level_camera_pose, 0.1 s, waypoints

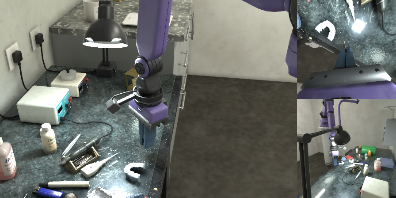R -4 538 695, -2 100 4, -58 -4 81, 6. Camera 583, 0 51 86, 100 0 0
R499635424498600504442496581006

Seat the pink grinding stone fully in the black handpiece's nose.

R495632421492599511422487562000
